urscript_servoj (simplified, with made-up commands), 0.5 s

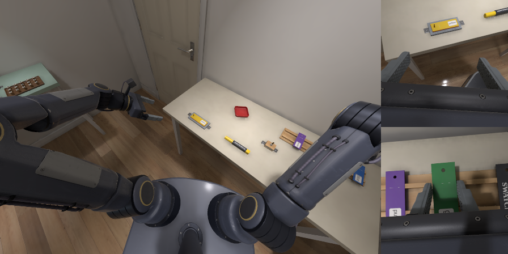R joints 21 41 -51 85 75 32 101, 443 -665 62, 49 -31 -82, -54 -84 0, 39. L joints 14 1 -8 115 37 53 79, 420 235 233, 43 -61 -67, -81 -58 1, 110. Torso joints 531. Base. Camera 43 9 683, 56 8 -83, 15 -99 0
right: servoj([0.3699, 0.7160, -0.8944, 1.4851, 1.3082, 0.5501, 1.7617])
right: rq_move(164)
left: servoj([0.2511, 0.0124, -0.1384, 2.0151, 0.6487, 0.9173, 1.3711])
left: rq_move(0)
set_torso([0.531])
set_base([0.000, 0.000, 0.0000])

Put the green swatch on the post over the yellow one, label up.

right: servoj([0.0766, 0.5276, -0.8939, 1.7797, 1.2583, 0.4670, 1.5790])
right: rq_move(173)
left: servoj([0.2518, 0.0146, -0.1390, 2.0162, 0.6507, 0.9157, 1.3674])
set_torso([0.532])
set_base([0.000, 0.000, 0.0003])
